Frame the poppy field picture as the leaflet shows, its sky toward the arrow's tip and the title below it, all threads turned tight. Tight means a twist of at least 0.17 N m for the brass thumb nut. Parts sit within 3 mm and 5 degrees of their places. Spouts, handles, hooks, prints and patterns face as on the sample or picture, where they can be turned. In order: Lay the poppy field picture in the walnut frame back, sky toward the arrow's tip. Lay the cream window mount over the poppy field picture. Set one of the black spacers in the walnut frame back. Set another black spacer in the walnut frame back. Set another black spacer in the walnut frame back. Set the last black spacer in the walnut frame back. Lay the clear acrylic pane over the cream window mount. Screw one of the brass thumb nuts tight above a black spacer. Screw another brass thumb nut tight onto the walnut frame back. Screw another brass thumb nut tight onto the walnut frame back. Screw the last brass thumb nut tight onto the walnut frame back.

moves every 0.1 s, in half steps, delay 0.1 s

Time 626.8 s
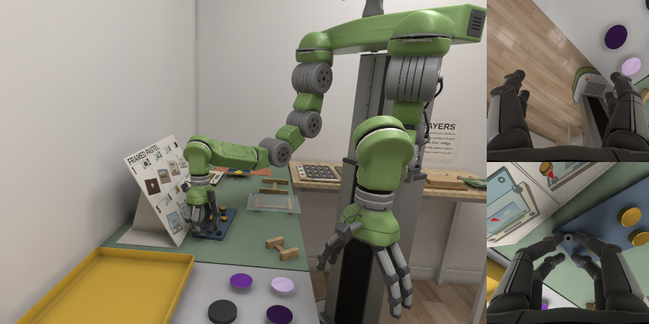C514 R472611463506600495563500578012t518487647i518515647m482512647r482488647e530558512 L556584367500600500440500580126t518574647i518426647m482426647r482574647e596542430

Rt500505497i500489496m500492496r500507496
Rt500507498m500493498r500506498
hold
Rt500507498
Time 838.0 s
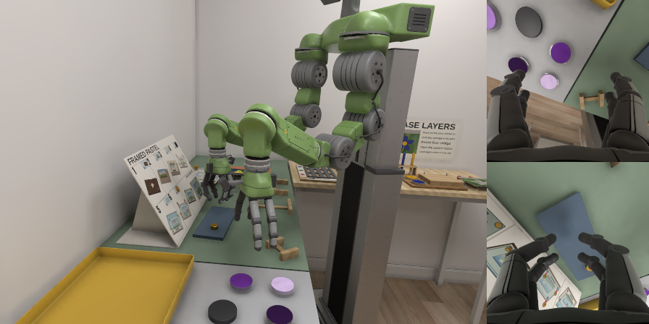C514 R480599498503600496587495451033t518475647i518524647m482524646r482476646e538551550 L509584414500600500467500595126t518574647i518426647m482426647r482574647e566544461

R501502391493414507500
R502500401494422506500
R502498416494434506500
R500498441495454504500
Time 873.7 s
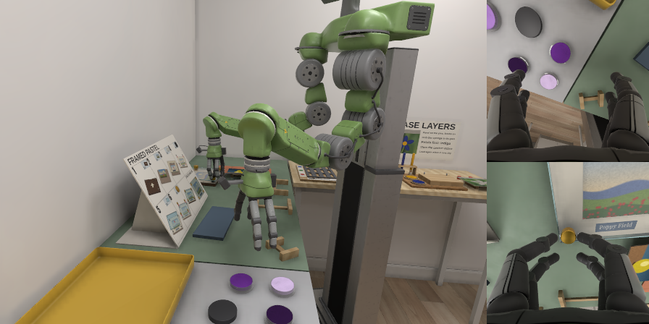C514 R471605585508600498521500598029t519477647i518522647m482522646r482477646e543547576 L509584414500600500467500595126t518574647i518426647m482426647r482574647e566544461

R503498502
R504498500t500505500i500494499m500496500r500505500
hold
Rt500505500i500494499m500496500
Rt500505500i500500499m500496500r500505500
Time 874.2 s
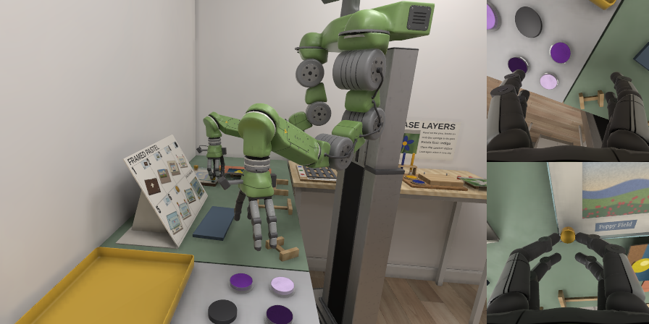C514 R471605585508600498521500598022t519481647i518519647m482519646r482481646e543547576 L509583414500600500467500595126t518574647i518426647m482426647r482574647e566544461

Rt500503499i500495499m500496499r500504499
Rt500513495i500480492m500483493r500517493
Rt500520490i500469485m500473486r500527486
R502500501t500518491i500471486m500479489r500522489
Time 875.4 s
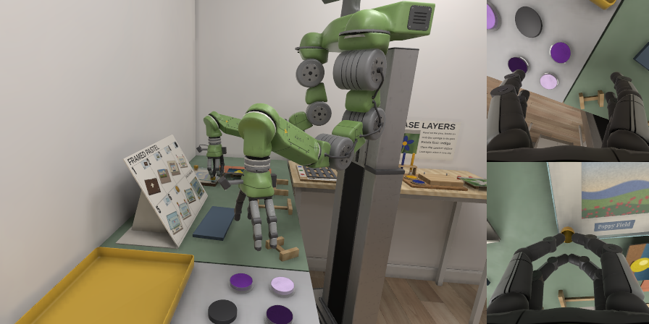C514 R471604585507600498522500598009t519489645i518514645m482506643r482495643e543547576 L509583414500600500467500595126t518574647i518426647m482426647r482574647e566544461

R500518496499536497500t500518491i500470484m500480488r500520488
R498518492499564497500t500519490i500469483m500479487r500521487
R496518488498592496500i500468482m500478486r500522486
R491518487497610498500t500520489i500467481m500477486
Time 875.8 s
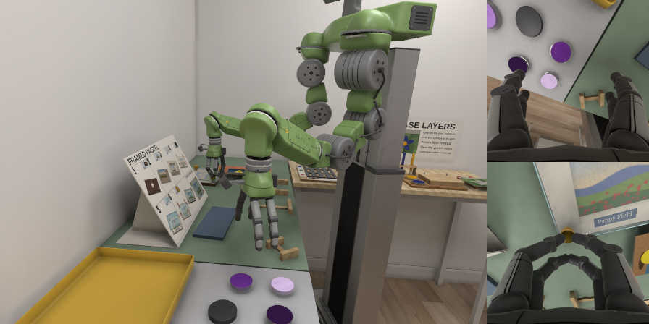C514 R471605584505600497544500590009t518489644i518514645m482505642r482495642e543548576 L510583414500600500467500595126t518574647i518426647m482426647r482574647e566544461

R489518491497618498500
R488518492497618498500
R486518496497618498500
R484518499497618498500
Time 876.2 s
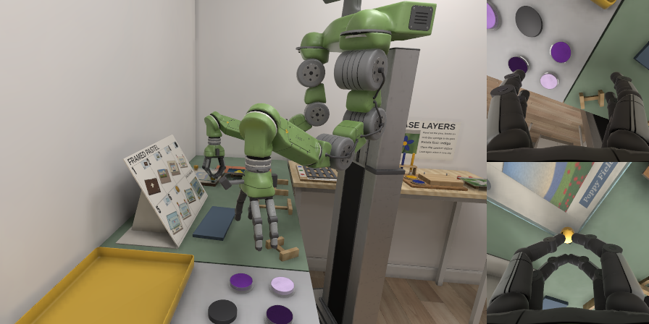C514 R468605582501600494595501531008t518489644i518513645m482505642r482495642e543552576 L510583414500600500467500595126t518574647i518426647m482426647r482574647e566544461

R483518504497618498500
R486518507497618498500
R488518511497618501500
R491518513497618501500
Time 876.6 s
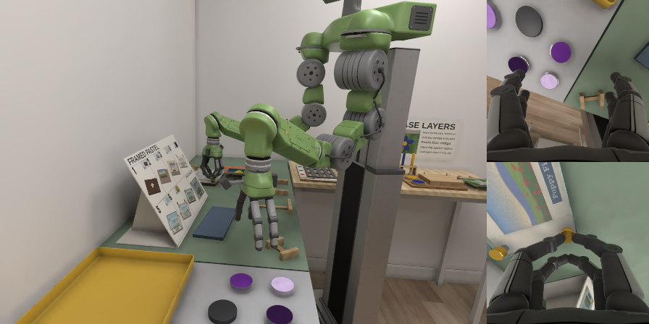C514 R465605583496600495587501450008t519489644i518514645m482505642r482495642e542556576 L510583414500600500467500595126t518574647i518426647m482426647r482574647e566544461

R492518516497618501500
R496518517497618501500
R500518519498618499500
R504518519498618499500
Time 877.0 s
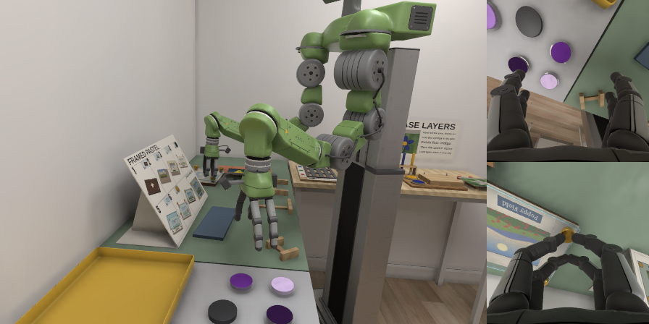C514 R463605585492600499521501402008t519489644i518513645m482505642r482495642e542558576 L509584414500600500467500595126t518574647i518426647m482426647r482574647e566544461

R507518519499618502500
R511518516499618502500
R515518514499620502500
R518518512500620500500
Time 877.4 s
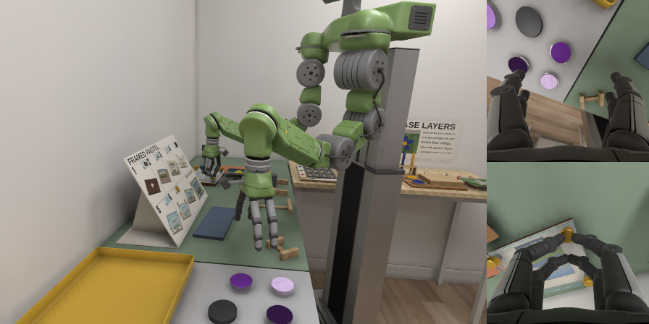C514 R463605589494600505442500418008t519489644i518513645m482505642r482495642e541560576 L509584414500600500467500595126t518574647i518426647m482426647r482574647e566544461

R520518510500618500500
R520518506500614500500
R519518503500606500500
R516518501501586498500
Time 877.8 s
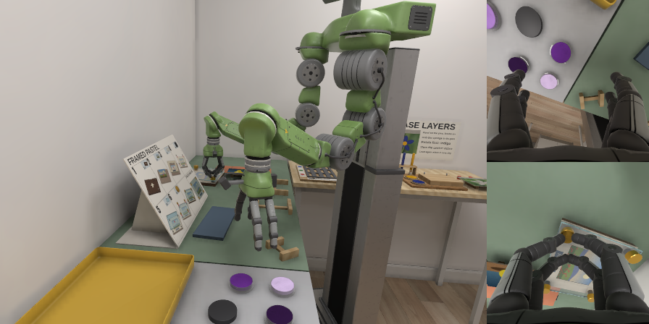C514 R466605591499600507401500487009t518489644i518513645m482505642r482495642e541561576 L509584414500600500467500595126t518574647i518426647m482426647r482574647e566544461

R512518500501556498500t501519491i500469484m500480488r500521488
R509518501503528499500t502516492i500473486m500483490r500517490
R508518503503512499500t502517492i500472486m500482490r500518490
Ri500471485m500481489r500520489
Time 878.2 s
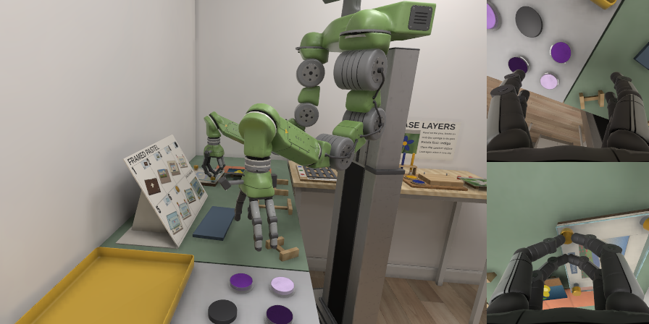C514 R468605590501600506404499528008t517489644i518513645m482505642r482495642e541562576 L509584414500600500467500595126t518574647i518426647m482426647r482574647e566544461

Rt502518491i500470484m500480488r500521488
Rt502519490i500469482m500479487r500522486
R508518503502508497500t502520490i500468482m500478487r500523486
R509518501502518497500
R511518502502530497500
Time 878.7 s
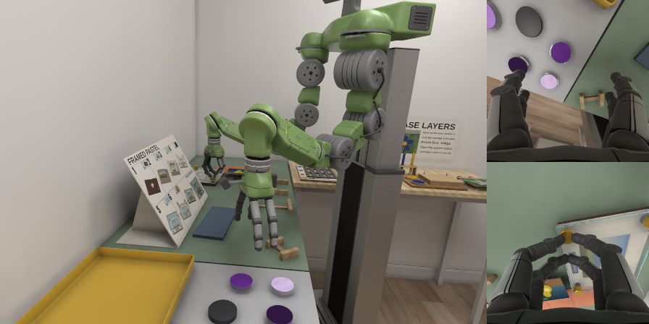C514 R468605590501600506405499531008t517489644i518513645m482505642r482495642e541562576 L509584414500600500467500595126t518574647i518426647m482426647r482574647e566544461

R512518500502538497500
R512518500502536497500
R511518502502526497500t502515493i500472486m500482490r500518490
R508520503500514496500t502511496i500478490m500488494r500512494
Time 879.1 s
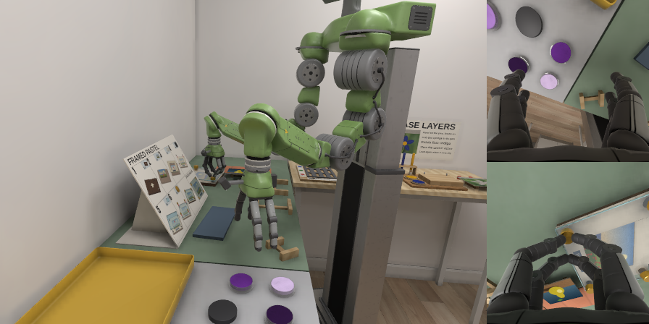C514 R469605590503600506414499550007t517490644i518513645m482505642r482495642e541562576 L509584414500600500467500595126t518574647i518426647m482426647r482574647e566544461

Rt502507498i500484493m500494497r500507497
R508520503502504497500t502502500i500490497m500499500r500501500
Rt502500501i500494498m500503501r500497501
hold
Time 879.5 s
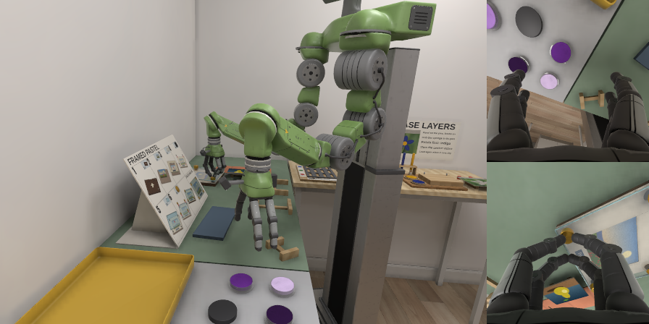C514 R469604590503600506416500555008t517490644i518514645m482506643r482494643e540562577 L509584414500600500467500595126t518574647i518426647m482426647r482574647e566544461

R506518502t501500501i500495499m500502501r500498501
R506514502t501498502i500497500m500504502r500496502
R506508502t501492503i500505501m500510503r500489503
R505506503t501488502i500508501m500513502r500486502
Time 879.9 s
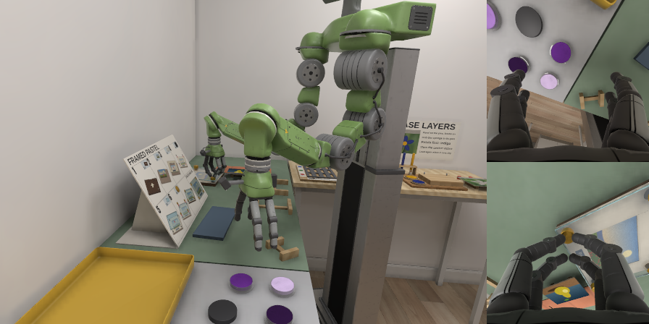C514 R469604590503600506417500555009t518489644i518514646m482509644r482491644e540562576 L509584414500600500467500595126t518574647i518426647m482426647r482574647e566544461

R506504502t501486502i500510501
Rt500485503i500507501
R504500500t500492502i500503500
Rt500500501
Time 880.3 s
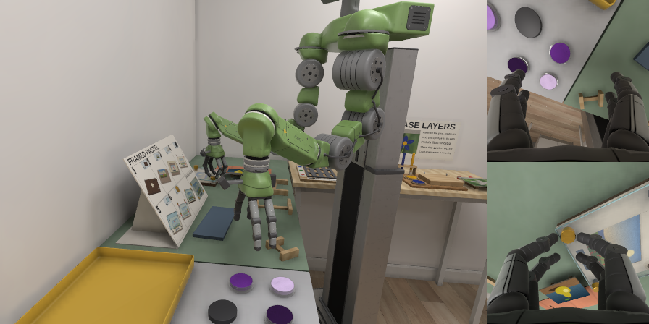C514 R469605590505600506417500556030t519476646i518523647m482521646r482478646e541562576 L509584414500600500467500595126t518574647i518426647m482426647r482574647e566544461

Rt500503500i500499500
hold
hold
hold
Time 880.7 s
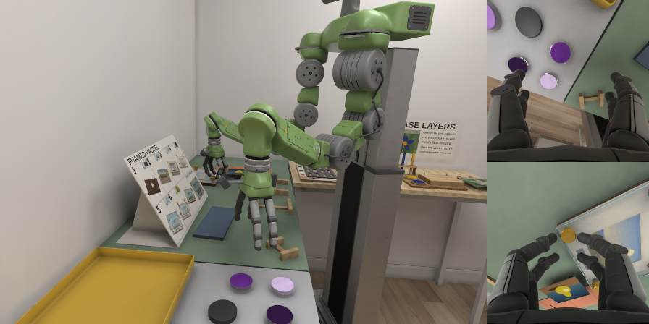C514 R470605590505600507417500556030t519477647i518522647m482522646r482477646e541562576 L509583414500600500467500595126t518574647i518426647m482426647r482574647e566544461

hold
R500500500
R500500500499496502500
R496500502499478502500
R495500504500456500500
R492500505500438500500
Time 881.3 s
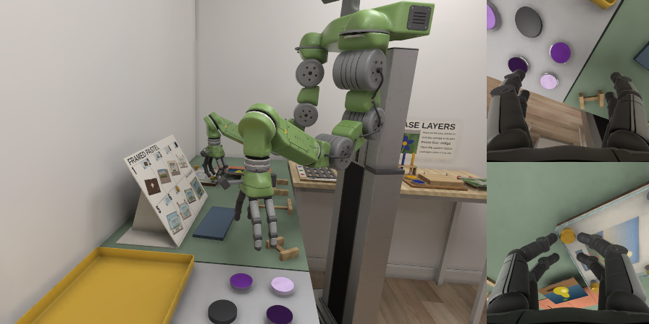C514 R469605590504600506414500551030t519477647i518522647m482522646r482477646e541562576 L509583414500600500467500595126t518574647i518426647m482426647r482574647e566544461

R493500503500430500500
R496500502500448500500e503490499 Le498502499
R499498502500472500500
R500498500500488500500
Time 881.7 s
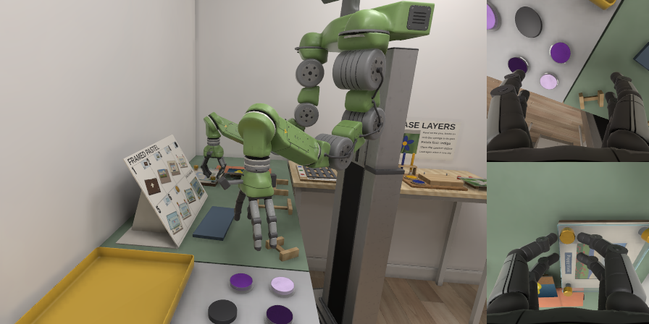C514 R467605591501600508401500510030t519477647i518522647m482522646r482477646e541561576 L509583414500600500467500595126t518574647i518426647m482426647r482574647e566544461

hold
hold
hold
Rt500506500i500495500m500496500r500505500
hold
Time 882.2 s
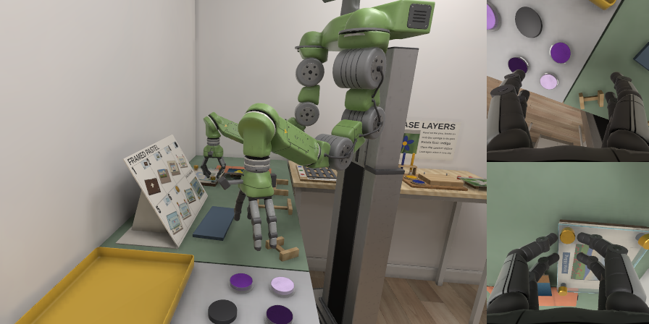C514 R467605591501600508400501505030t519477647i518522647m482522646r482477646e541560576 L509583414500600500467500595126t518574647i518426647m482426647r482574647e566544461

Rt500506500i500495500m500496500
Rt500501499i500495500m500496500r500505500
Rt500500499i500500499m500496500
Rt500507498i500492497m500494498r500507498
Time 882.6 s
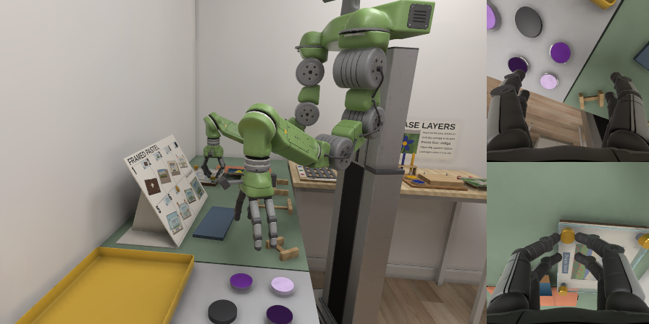C514 R467605591501600508400500505021t519481647i518519647m482518646r482482646e541560576 L509583414500600500467500595126t518574647i518426647m482426647r482574647e566544461

R502500501t500517494i500479491m500483492r500518492
Rt500519493i500475490m500480491r500520490
Rt500513495i500484494m500491496r500509496
Rt500507498i500489496m500498500r500502500
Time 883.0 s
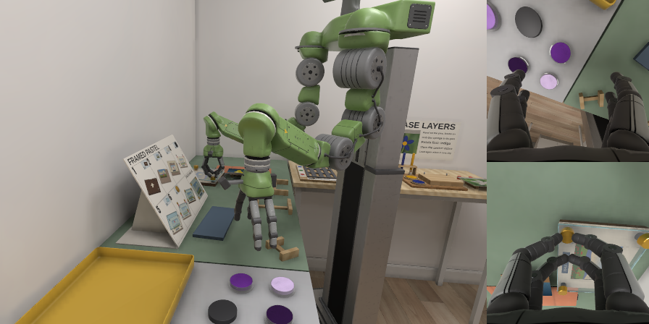C514 R467605591501600508400500505009t519488645i518513645m482506642r482495642e541560576 L509583414500600500467500595126t518574647i518426647m482426647r482574647e566544461

Rt500508497i500487495m500496499r500504499
Rt500509497i500486495r500505498
Rt500508497i500487495r500504498
R502506501t500510496i500483493m500492497r500508496
R502512501t500511495i500482492m500491496r500509495
R503516502t500512495i500481491m500490495r500510495
R503518502t500513495i500480491m500489495r500511495
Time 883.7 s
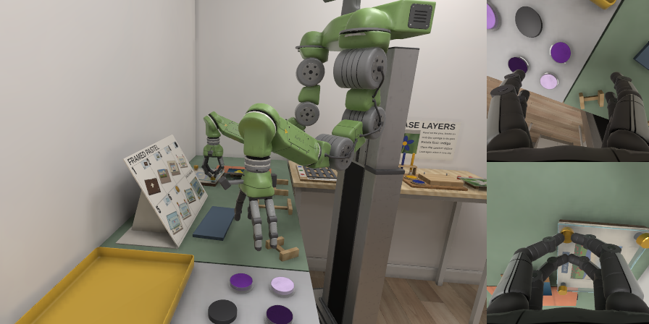C514 R467604591501600507400500505009t519488645i518513645m482506643r482494642e541560576 L509583414500600500467500595126t518574647i518426647m482426647r482574647e566544461

R503518502500508500500t500514494i500479490m500488494r500512494
R506518502500518500500t500515493i500478489m500487493r500513493
R506518502501528498500t500516493i500477488m500486493r500514492
R509518501501536498500t501517492i500475487m500485492r500516491
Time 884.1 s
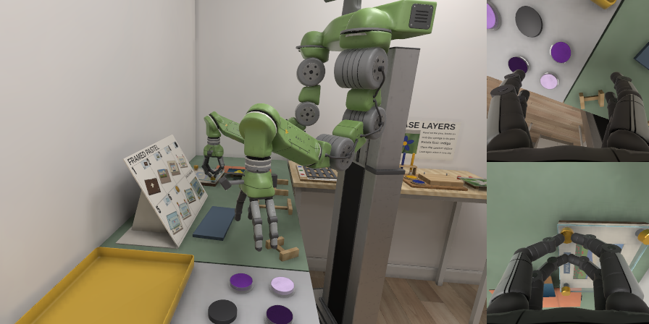C514 R467605591500600506401500513009t517488645i518513645m482506642r482495642e541560577 L509584414500600500467500595126t518574647i518426647m482426647r482574647e566544461

R509518501503534499500
R508518503503524499500t502519491i500473486m500483491r500517490
R506518502502514497500i500472485m500482490r500518490
Rt502520490i500471484m500481489r500520489
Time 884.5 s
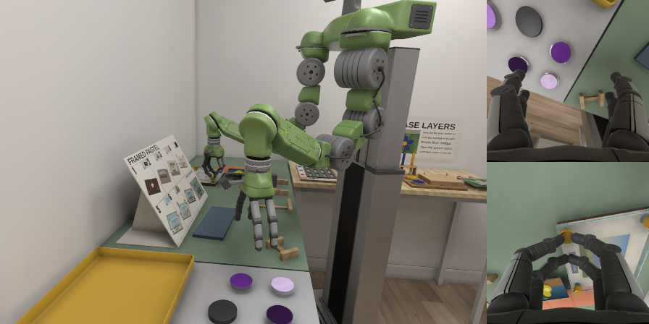C514 R468605590501600506405499531009t516488645i518513645m482505642r482495642e541561576 L509584414500600500467500595126t518574647i518426647m482426647r482574647e566544461

Rt502521489i500470483m500480488r500521488
Rt503522489i500469482m500479487r500521487
Rt503523488i500468481m500478486r500522486
R505516503t502521490i500471484m500481489r500520489
R505510503t501511495i500483492m500492496r500508496
R505506503t501496500i500501500m500509503r500490503
R505502503t501490501i500510501m500517504r500483504
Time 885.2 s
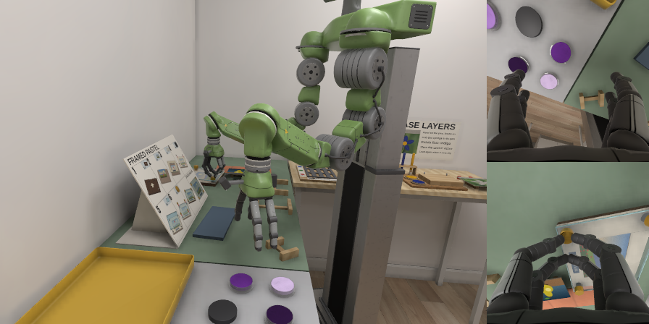C514 R468605590502600506405500532009t516488645i518513645m482505642r482495642e540560576 L509584414500600500467500595126t518574647i518426647m482426647r482574647e566544461

Rt502488502i500512502m500516504
R506500502t502488502i500513502
Rt502495501i500504501
Rt501500500
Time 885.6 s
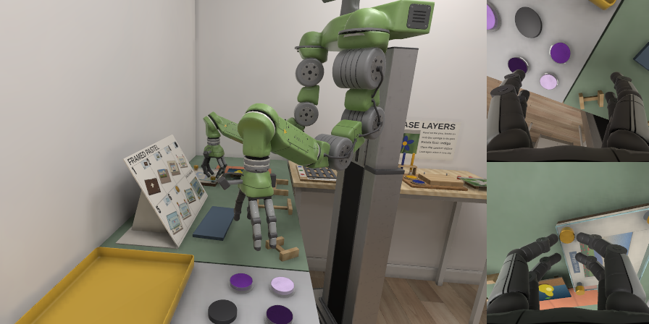C514 R468605591503600507405501533031t518476646i518523647m482521646r482479646e541561576 L509583414500600500467500595126t518574647i518426647m482426647r482574647e566544461

Rt500502500i500498500
R500490500t500502500
R500474500
R503458502
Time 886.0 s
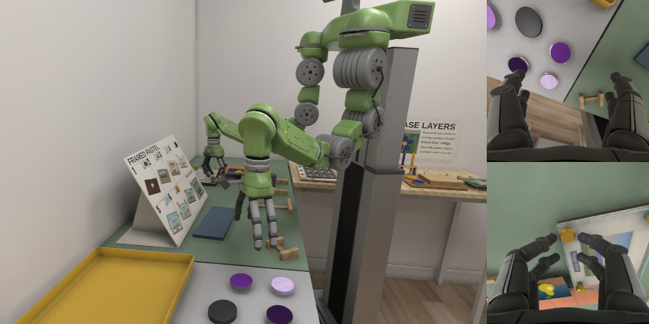C514 R468604591503600507406501533030t519477647i518523647m482522646r482478646e541560576 L509583414500600500467500595126t518574647i518426647m482426647r482574647e566544461

R506448506
R515450521499500502500t500495500i500506500m500506500r500493500
R530458546t500489500i500511500m500512500r500488500
R545466570497500501500t500484500i500516500m500516500r500483500
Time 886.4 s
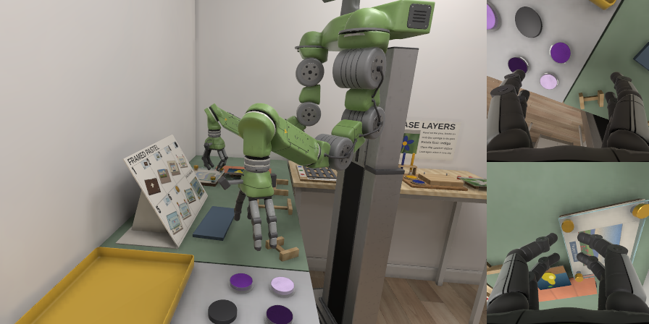C514 R469595592502600507405500533031t519476647i518524647m482523647r482477646e540557577 L509583414500600500467500595126t518574647i518426647m482426647r482574647e566544461

R555470588494500501500t500483500i500518500m500518500r500482500
R560472596494500501500t500485500i500516500m500516500r500484500
R560472596494500501500
R557472592496500500500
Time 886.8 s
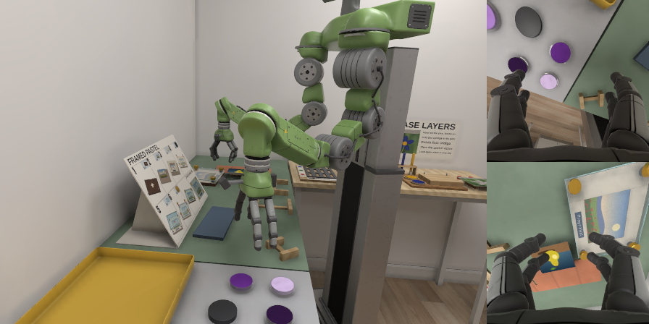C514 R479588609501600503405500533071t519456647i518543647m482543647r482457647e546553581 L509583414500600500467500595126t518574647i518426647m482426647r482574647e566544461

R552476581497502501500
R542480565
R530488543498500499500
R517492525
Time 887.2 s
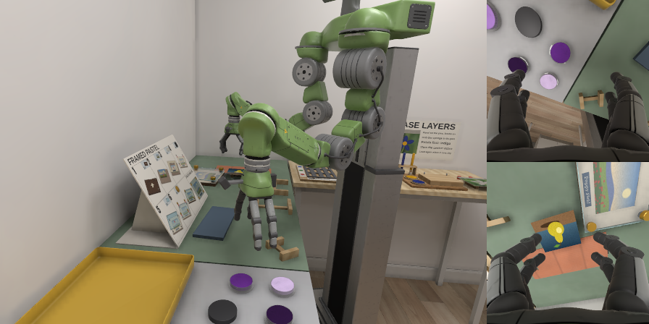C514 R489583626500600501406500533080t519452647i518548647m482548647r482452647e549549585 L509583414500600500467500595126t518574647i518426647m482426647r482574647e566544461

R509496513500500500500
hold
hold
hold
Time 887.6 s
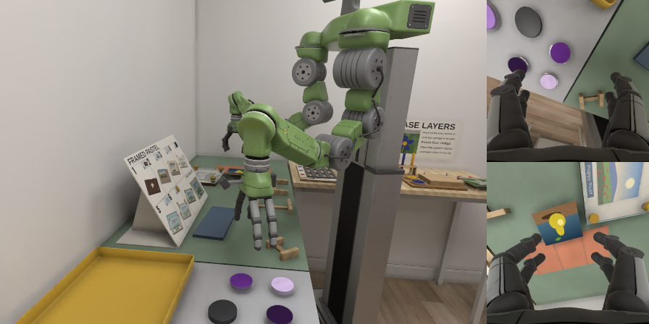C514 R492582629500600500406500533080t519452647i518548647m482548647r482452647e549547586 L509583414500600500467500595126t518574647i518426647m482426647r482574647e566544461

hold
hold
hold
hold
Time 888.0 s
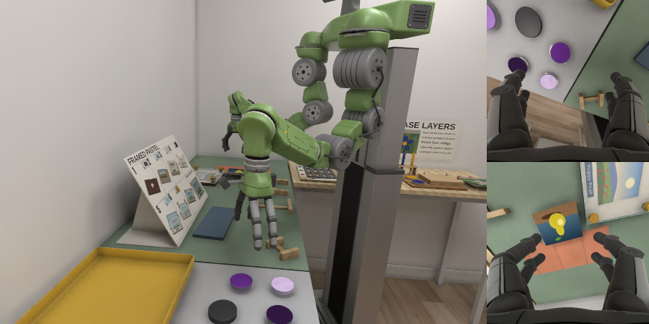C514 R492582629500600500406500533080t519452647i518548647m482548647r482452647e549548586 L509583414500600500467500595126t518574647i518426647m482426647r482574647e566544461

hold
hold
hold
hold
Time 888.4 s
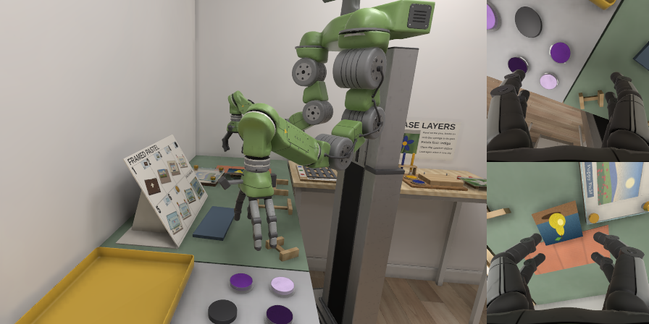C514 R492582629500600500406500533080t519452647i518548647m482548647r482452647e549548586 L509583414500600500467500595126t518574647i518426647m482426647r482574647e566544461

done
